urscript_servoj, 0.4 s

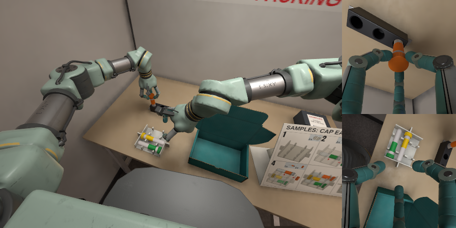R joints 98 19 -102 126 -125 63 -67, 384 74 241, 13 48 -87, 96 -27 -1, 52, tips 0 -34 146, 30 17 146, -29 17 146. L joints 82 29 -91 62 -124 91 146, 650 238 138, 11 -2 -99, -75 65 -10, 29, tips 0 20 144, 19 -10 146, -22 -12 146. Torso joints 435. Base. Camera 104 16 667, 63 12 -77, 19 -98 0
servoj([1.7162, 0.3353, -1.7773, 2.2000, -2.1797, 1.0959, -1.1710]) # right
rq_move(162) # right
set_thumb([0.000, -0.034, 0.146]) # right
set_index([0.030, 0.017, 0.146]) # right
set_middle([-0.029, 0.017, 0.146]) # right
servoj([1.4335, 0.5075, -1.5854, 1.0816, -2.1600, 1.5902, 2.5459]) # left
rq_move(203) # left
set_thumb([0.000, 0.020, 0.144]) # left
set_index([0.019, -0.010, 0.146]) # left
set_middle([-0.022, -0.012, 0.146]) # left
set_torso([0.435])
set_base([0.000, 0.000, 0.0000])

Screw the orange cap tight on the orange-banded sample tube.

servoj([1.7170, 0.3349, -1.7770, 2.2033, -2.1827, 1.0976, -1.1672]) # right
servoj([1.4357, 0.5299, -1.5941, 1.1299, -2.1616, 1.5908, 2.5202]) # left
rq_move(233) # left
set_thumb([0.000, -0.004, 0.130]) # left
set_index([-0.015, 0.008, 0.120]) # left
set_middle([0.014, 0.008, 0.120]) # left
set_base([0.000, 0.000, 0.0001])
